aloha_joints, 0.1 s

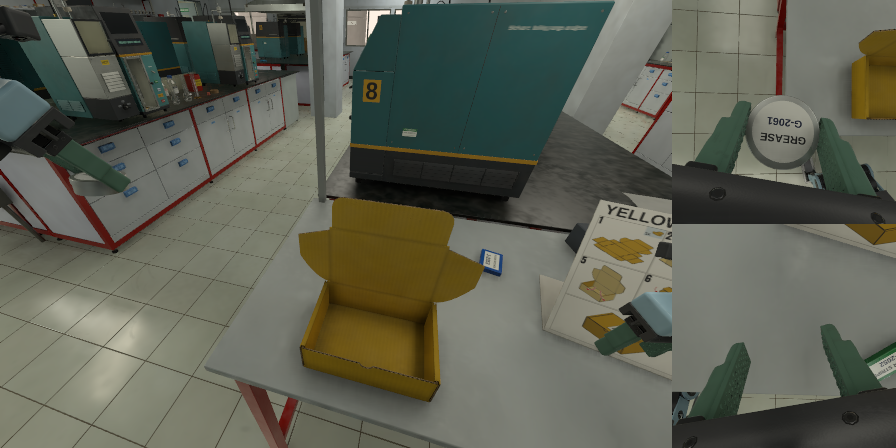R joints 119 89 -98 122 87 -84 33, 382 -443 1003, 14 0 -99, -1 -100 0, 60. L joints 122 65 -63 111 98 -98 25, 463 313 1242, 43 -20 -88, -42 -91 1, 54. Torso joints 462. Base. Camera 165 3 1394, 80 2 -60, 2 -100 0
[2.123, 1.127, -1.093, 1.938, 1.711, -1.703, 0.435, 0.49, 2.083, 1.555, -1.718, 2.125, 1.512, -1.475, 0.579, 0.54, 0.462, 0.000, 0.000, 0.000]

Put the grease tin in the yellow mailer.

[2.125, 1.123, -1.094, 1.938, 1.711, -1.706, 0.440, 0.40, 2.083, 1.558, -1.719, 2.123, 1.513, -1.472, 0.575, 0.54, 0.462, -0.006, 0.009, 0.027]
